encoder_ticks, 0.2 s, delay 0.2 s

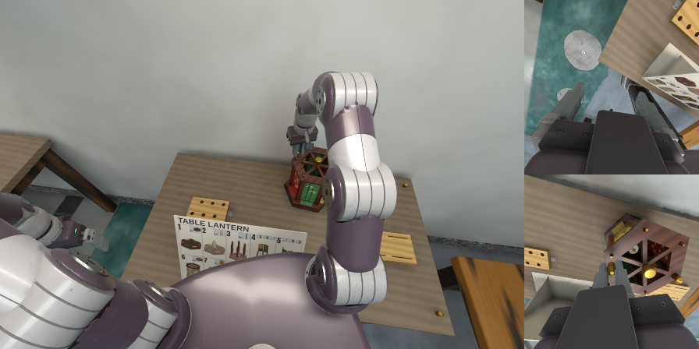R joints 9 39 17 81 0 42 -13, 521 -261 270, 2 0 -100, 6 -100 0, 16. L joints 47 11 24 114 0 32 -46, 280 420 311, -1 -1 -100, 0 -100 1, 94. Torso joints 858. Base. Camera 12 -14 922, 55 -12 -83, -21 -98 0
2152,2488,2236,2974,2052,2530,1904,16,2578,2171,2319,3344,2046,2412,1519,94,858,0,0,2048

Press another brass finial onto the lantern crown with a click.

2152,2500,2240,2968,2052,2520,1903,0,2577,2171,2319,3344,2046,2412,1520,94,858,0,0,2048
